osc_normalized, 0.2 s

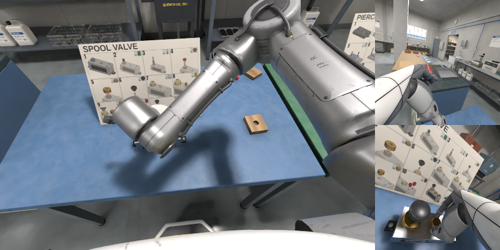R 476 60 77, -1 0 -100, 93 -38 -1, 11, tips 15 30 134, 19 66 135, 7 49 67, -11 46 60. L 412 515 330, 75 6 -66, -7 -98 -18, 104, tips 9 10 133, 25 -112 135, 6 -113 135, -11 -113 131. Base. Head -6 54. Camera 127 -4 579, 58 -6 -81, -10 -100 0

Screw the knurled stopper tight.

[0.000, -0.006, 0.000, -0.002, -0.014, -0.028, 0.78, -0.019, -0.137, 0.037, -0.018, 0.106, 0.038, 0.000, 0.000, 0.000, 0.000, 0.000, 0.000, 0.000, 0.000, 0.000, 0.000, 0.000, 0.000, -1.00, 0.000, 0.000, 0.000, 0.000, 0.000, 0.000, 0.000, 0.000, 0.000, 0.000, 0.000, 0.000, 0.000, 0.000, 0.000, 0.000, 0.000]
